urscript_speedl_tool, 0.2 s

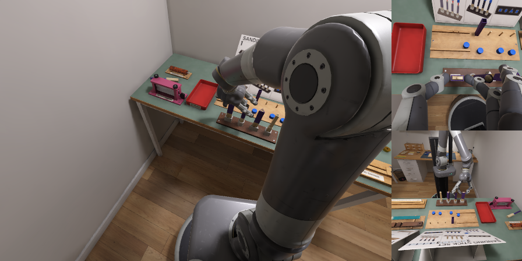R 174 568 567, 25 87 42, 89 -4 -46, 32, tips 0 -28 176, 30 102 174, 0 27 178, -30 104 173. Base. Camera 714, 0 82 58, 100 0 0

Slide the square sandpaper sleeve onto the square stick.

speedl(in_tool([0.005, -0.001, -0.016, 0.00, 0.00, 0.00]), a=5)
rq_move(198)
set_thumb([0.000, 0.000, 0.000])
set_index([0.000, 0.042, -0.026])
set_middle([0.000, 0.005, 0.000])
set_ring([0.000, 0.039, -0.029])
set_base([0.000, 0.000, 0.00])
